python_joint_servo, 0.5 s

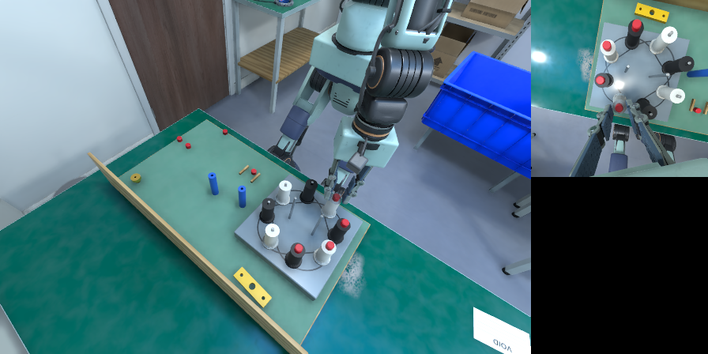R joints -20 32 8 124 -15 19 14, 401 193 129, 9 4 -100, 46 -89 0, 30. Torso joints 308. Base. Camera 760 233 589, -49 -34 -80, -63 77 6
arm.servo_j([-0.355, 0.567, 0.147, 2.168, -0.260, 0.328, 0.240])
arm.gripper.move(0.030)
torso.move(0.308)
base.move(0.000, 0.000, 0.000)

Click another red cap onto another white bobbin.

arm.servo_j([-0.276, 0.478, 0.199, 2.193, -0.231, 0.392, 0.177])
